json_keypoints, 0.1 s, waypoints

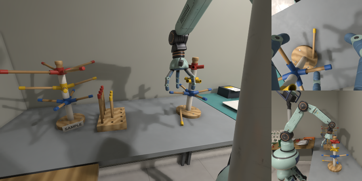R 429 4 205, -24 0 -97, 77 61 -19, 121, tips 0 -68 147, 60 35 147, -59 34 147. Base. Camera -135 334 401, 93 -16 -33, -18 -98 -2
{"arm": {"points": [457.4, 4.6, 321.8, 374.6, -38.4, 218.5, 483.5, 47.3, 191.9], "thumb": [0.0, -68.0, 146.6], "index": [59.9, 34.5, 147.0], "middle": [-59.2, 34.3, 146.8]}, "base": [0.0, 0.0, 0.000]}

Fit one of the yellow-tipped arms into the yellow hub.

{"arm": {"points": [422.4, -7.5, 258.0, 359.2, -52.1, 148.5, 436.5, 37.6, 132.5], "thumb": [0.0, -61.3, 146.9], "index": [47.3, 27.2, 146.8], "middle": [-46.8, 26.7, 146.9]}, "base": [0.2, -0.3, 0.000]}
